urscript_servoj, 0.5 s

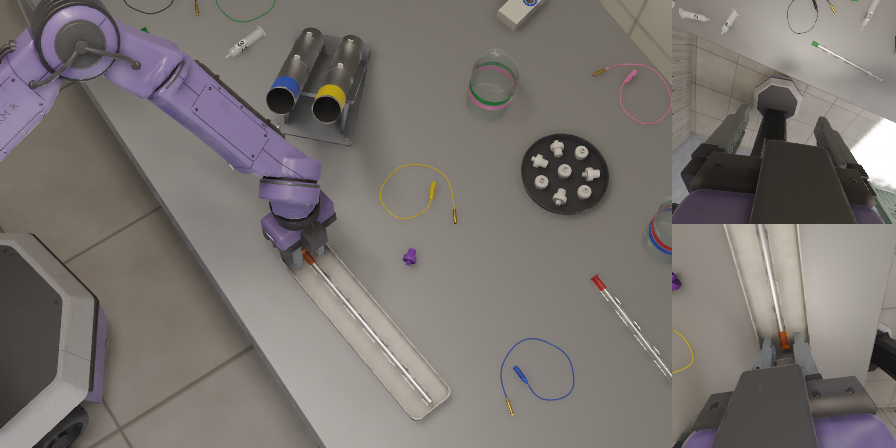R joints 114 -1 -44 94 67 -47 43, 449 -524 19, -2 -14 -99, -99 12 0, 28. L joints 157 2 45 96 5 -83 73, 424 -1 299, 0 0 -100, 0 -100 0, 94. Torso joints 773. Camera 46 -937 1559, 28 25 -93, 70 -72 2
servoj([1.9976, -0.0247, -0.7763, 1.6413, 1.1722, -0.8283, 0.7429]) # right
rq_move(179) # right
servoj([2.7373, 0.0384, 0.7848, 1.6718, 0.0855, -1.4433, 1.2673]) # left
rq_move(0) # left
set_torso([0.773])

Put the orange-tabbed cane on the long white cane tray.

servoj([2.1824, -0.1192, -0.8816, 1.7086, 1.1115, -1.0175, 0.8423]) # right
rq_move(32) # right
